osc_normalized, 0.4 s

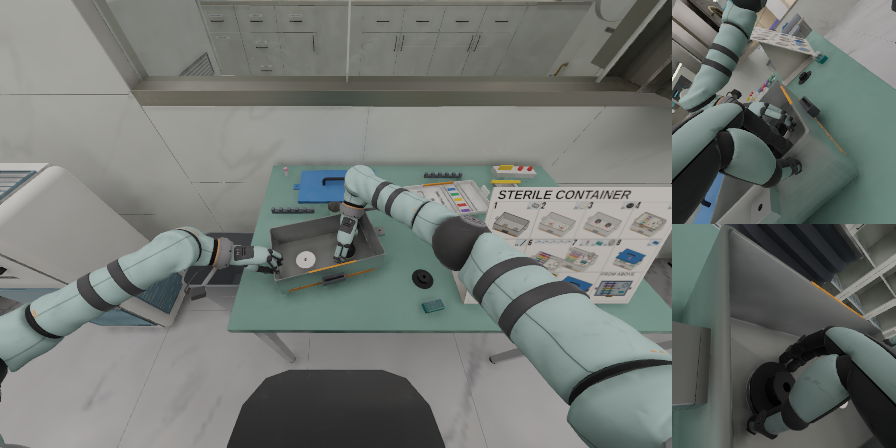R 489 -29 17, -1 0 -100, -90 43 1, 61, tips 13 2 105, 17 76 105, 3 75 105. L 396 154 77, 8 -30 -95, -24 92 -31, 0, tips 12 -34 104, 17 -45 106, 2 -45 104. Base. Head 0 44. Camera 141 1 580, 62 0 -78, 0 -100 0

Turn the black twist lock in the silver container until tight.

[0.000, 0.000, 0.000, 0.000, 0.000, 0.000, -0.37, 0.000, -0.024, 0.000, 0.000, -0.032, 0.000, 0.000, -0.039, 0.000, 0.000, 0.000, 0.000, 0.000, 0.000, 0.000, 1.00, 0.000, 0.000, 0.000, 0.000, 0.000, 0.000, 0.000, 0.000, 0.000, 0.000, 0.000, 0.000, 0.000, 0.000]
